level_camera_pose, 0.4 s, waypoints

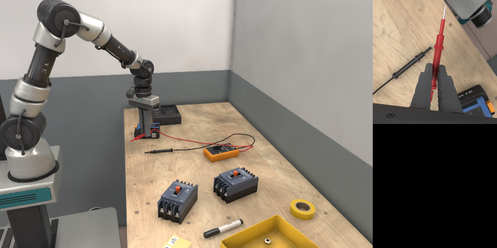R -167 530 1125, 1 100 0, -81 1 58, 10. Camera 617, 0 40 92, 100 0 0
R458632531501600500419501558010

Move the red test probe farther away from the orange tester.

R459650507500600500403500526000
